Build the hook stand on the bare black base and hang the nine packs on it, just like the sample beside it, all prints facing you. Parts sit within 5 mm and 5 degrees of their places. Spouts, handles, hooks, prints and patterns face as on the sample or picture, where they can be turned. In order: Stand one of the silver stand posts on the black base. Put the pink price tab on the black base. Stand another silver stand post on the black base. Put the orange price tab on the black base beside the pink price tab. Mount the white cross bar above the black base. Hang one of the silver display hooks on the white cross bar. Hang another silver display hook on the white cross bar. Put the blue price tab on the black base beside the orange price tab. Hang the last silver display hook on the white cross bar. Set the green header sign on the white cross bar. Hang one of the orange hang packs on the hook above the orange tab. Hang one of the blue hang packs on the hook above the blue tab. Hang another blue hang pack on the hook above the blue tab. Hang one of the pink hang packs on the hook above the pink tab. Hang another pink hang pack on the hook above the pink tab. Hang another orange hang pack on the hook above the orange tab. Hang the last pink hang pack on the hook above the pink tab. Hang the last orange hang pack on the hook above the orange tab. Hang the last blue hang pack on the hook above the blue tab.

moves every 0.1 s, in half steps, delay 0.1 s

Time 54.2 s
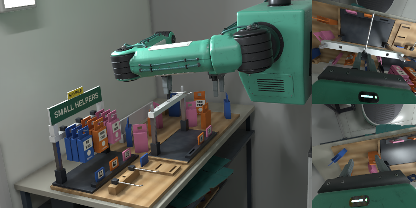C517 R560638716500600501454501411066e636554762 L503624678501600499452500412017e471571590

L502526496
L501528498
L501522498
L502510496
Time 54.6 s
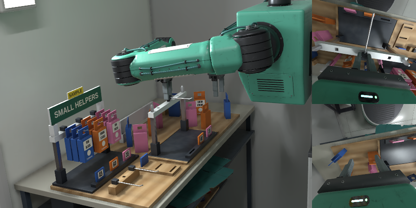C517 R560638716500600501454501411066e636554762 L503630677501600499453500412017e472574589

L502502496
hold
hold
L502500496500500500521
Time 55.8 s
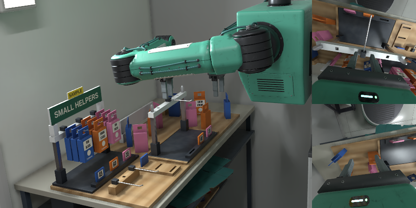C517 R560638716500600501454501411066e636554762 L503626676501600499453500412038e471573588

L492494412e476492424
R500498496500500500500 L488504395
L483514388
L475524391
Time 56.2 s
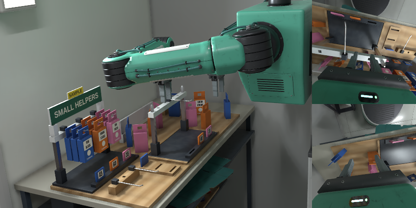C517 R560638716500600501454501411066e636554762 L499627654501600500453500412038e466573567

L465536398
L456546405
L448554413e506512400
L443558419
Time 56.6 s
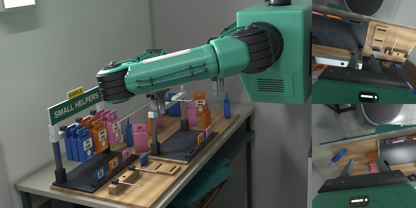C517 R560638716500600501454501411066e636554762 L490636634501600500452500412038e465576544

L442560423
L441562425
L440562426
L439562428
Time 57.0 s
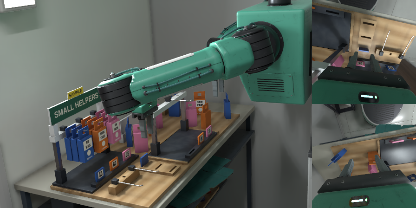C517 R560638716500600501454501411066e636554762 L479648619501600500452500412038e468579530

L440558431e520506443
L447548440e516502457
L459536454e512504472
L475522472e507502483
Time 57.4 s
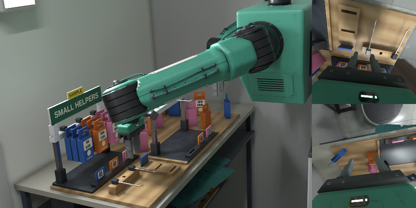C517 R560638716500600501454501411066e636554762 L467660606501600499452500412038e473581517

L490506487
hold
hold
hold
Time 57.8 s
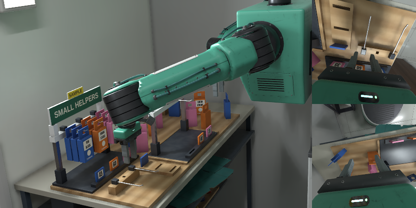C517 R560638716500600501454501411066e636553762 L464662603501600499452500412038e474581514

L502520501
L504540502502502501500
L504544502
L502532501
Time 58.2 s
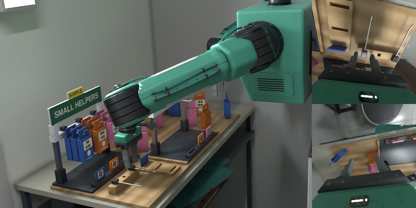C517 R560638716500600501454501411066e636553762 L465668604501600500452500412038e474583515

L503518497
hold
L501498498
L501498498500500500475
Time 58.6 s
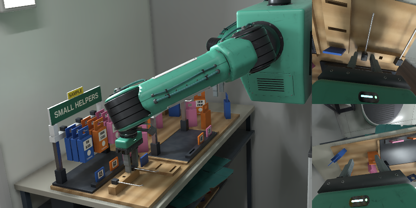C517 R560638716500600501454501411066e636553762 L465671604501600500452500412038e474585516

hold
hold
hold
L502496501
L502486501499500502495
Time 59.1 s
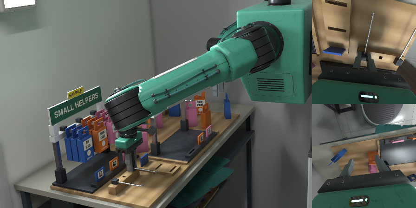C517 R560638716500600501454501411066e636553762 L465671604501600500452500412017e474585516

L503474499
L503466499
L504462502
L511454509
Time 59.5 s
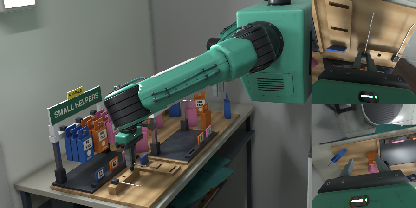C517 R560638716500600501454501411066e636553762 L465665604500600500452500413017e474583515

L524446521e489482515
L541440542e482480532
L555436559
L565434567
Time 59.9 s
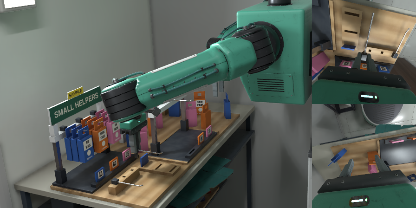C517 R560638716500600501454501411066e636554762 L472652612500600500452500412017e471579521

L566438570
L567440572
L564442575e480486587
L561444576e483482591
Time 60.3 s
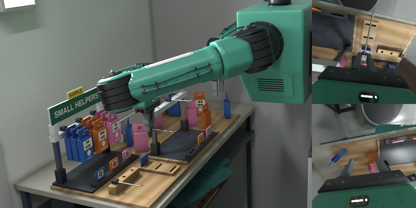C517 R560638716500600501454501411066e636554762 L485641626500600499452499412017e467578533

L557444581e488482599
L555446585e494486604
L552448587e500482607
L546450590e506478607
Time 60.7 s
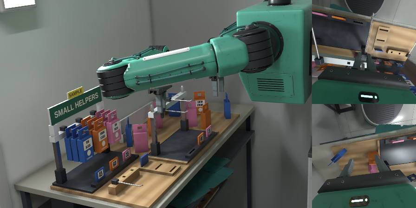C517 R560638716500600501454501411066e636554762 L497629645500600499452499412017e465574554

L543452592
L540454595
L536460598
L533472601
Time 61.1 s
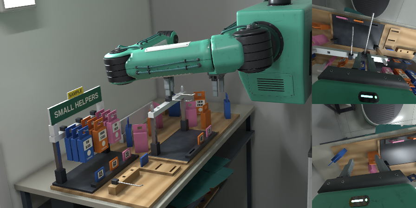C517 R560638716500600501454501411066e636554762 L507619668500600499452499412017e469569584

L532482603
L529500600e543494592
L523516593e545502582
L514524569e539512562
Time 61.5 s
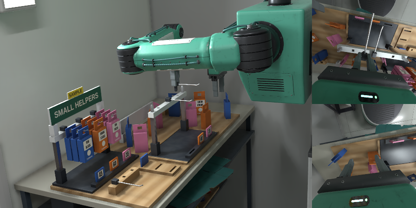C517 R560638716500600501454501411066e635553762 L513618691500600499452499412017e478567604

L507524544e527510540
L502516520
hold
hold
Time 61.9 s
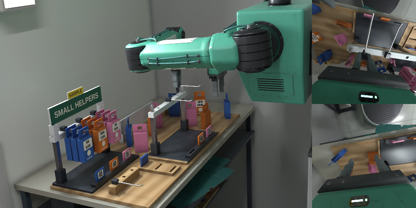C517 R560639716500600501454501411066e635554762 L514622697500600499452499412017e482569609

hold
hold
hold
L500500496
hold
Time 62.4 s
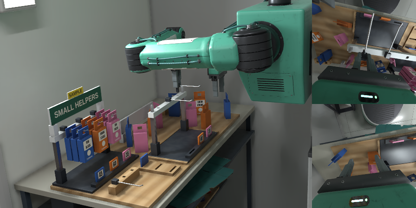C517 R560639716500600501454501411066e635554762 L514622697500600500452500412017e482569609

hold
hold
L500508496503498499500
L502518494
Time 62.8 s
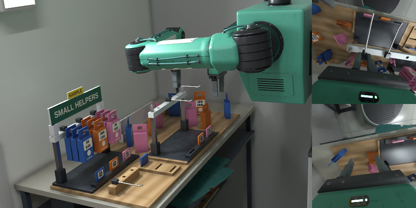C517 R560638716500600501454501411066e635554762 L513622697500600500452500412017e482569609

L502524494501500498500
L502524496
L499526497
L501526498
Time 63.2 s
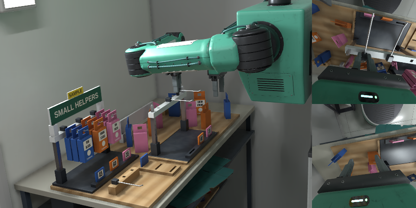C517 R560638716500600501454501411066e635554762 L514629697501600500452501412017e482573608

L502516496
hold
hold
hold
L501498498500500500521
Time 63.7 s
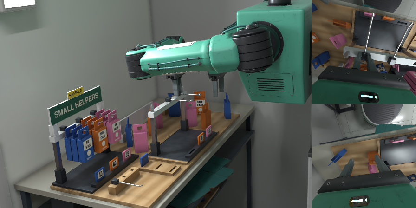C517 R560638716500600501454501411066e635554762 L514631697501600500452501412017e482574608

hold
L502498496
hold
L500488496
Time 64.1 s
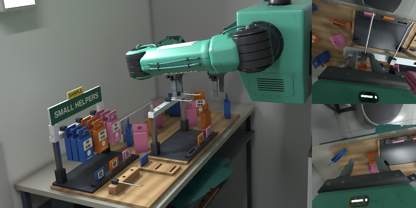C517 R560638716500600501454501411066e635554762 L514631697501600500452501412038e482574608

L500470496
L499456491502508501500
L500454480502522501500
L498460464500532500500
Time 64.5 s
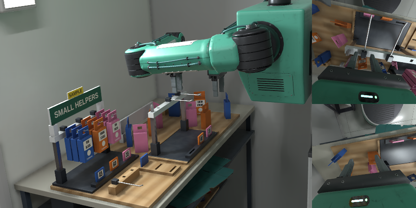C517 R560639716500600501454501411066e635554762 L513626696501600501450501413038e481572608

L495472450500536500500e477482466
L492486442500538500500e474486458
L492496438500540500500
L494502439500538500500
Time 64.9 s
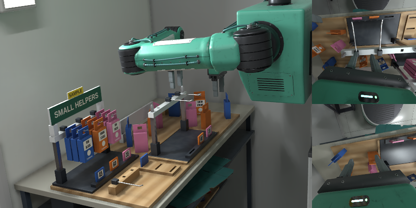C517 R560638716500600501454501411066e635554762 L512620687501600501430501429038e476568600

L496504439500538500500
R498496490 L496508439497538501500
R492494477 L493510440497538501500
R486494461 L493510440500538500500
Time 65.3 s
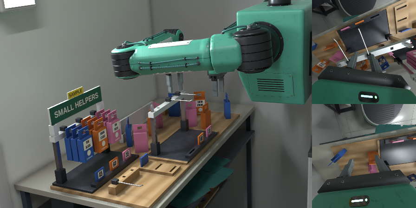C517 R560638716500600501454501411066e635554762 L511621674501600501412501452038e471569589

R480496450 L491510440500538500500
R477498442 L489510439500538500500
R474498434 L488510441500538500500
R472500427 L488510442500538500500e488496447
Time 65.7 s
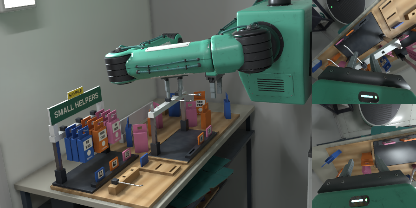C517 R555638705500600501454501411066e619552762 L508624660501600501402501483038e467570575

R471502425 L486510442500538500500
R470502424 L484510441500538500500
R470502424 L484510441499538502500
R468502423e397498471 L484510441499538502500
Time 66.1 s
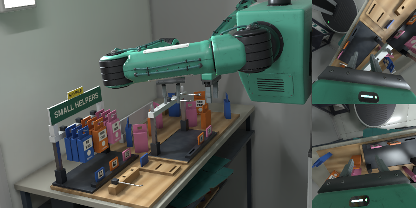C517 R549638691500600501454501411066e603553760 L505626650501600501400501508038e465570565

R470504424 L483508443500538500500
R470504424 L483508443500538500500
R467504425 L482510445500538500500
R466504427 L481510444500538500500
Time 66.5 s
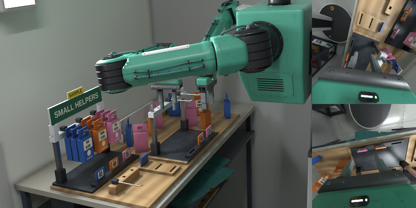C517 R541640673500600501454501411066e576554750 L501629636500600501408500539038e464570549

R465506429 L481508444500538500500
R464506428 L481508444499538502500
R463508430 L480508446499538502500
R459510432e433514443 L477508447498538499500
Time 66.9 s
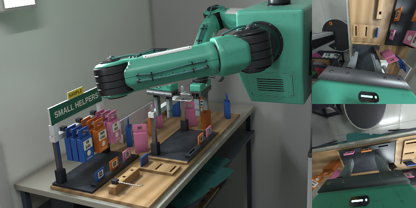C517 R534641659500600501454501411066e563557742 L497631626500600501421500561038e465569538

R459510434e438512443 L477508447500538500500e514490443
R457510434e444516443 L477508447500538500500
R456512435e448518443 L479508447499538502500
R454516441e453518443 L478510449499538502500
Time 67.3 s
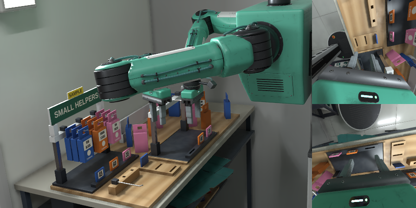C517 R524644643500600501454501411066e546561726 L490633613501600501444500583038e469568521

R449514446 L476508450500538500500
R446516449 L474506450500538500500e523490447
R442518453 L474506450499538502500
R439522459 L473508451499538502500
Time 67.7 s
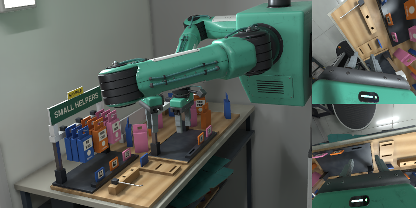C517 R513647632500600501454501411066e539563717 L485635603501600501467500594038e473567511

R438524462 L473508451500538500500
R435524470 L470506452500538500500
R433526478 L469506452500540500500
R432526486 L467506455500540500500
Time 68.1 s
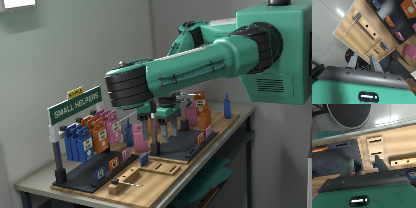C517 R499652624500600501454501411066e533569705 L479637592500600501495499600038e479566500

R433526493 L466506457499538502500
R437524499 L463506460499538502500
R445522502 L460504461500538500500
R455518504e494516473 L459502465500536500500
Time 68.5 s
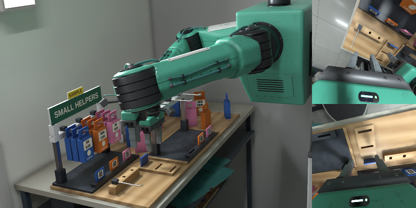C517 R483659621500600501454501411066e530575696 L469639581501600501527499596038e485565491

R463512504e496510479 L462502473499534502500
R479508504499500502500e497508486 L473500482499524502500
R492504503e499502493 L488498493500512500500
Re498500495
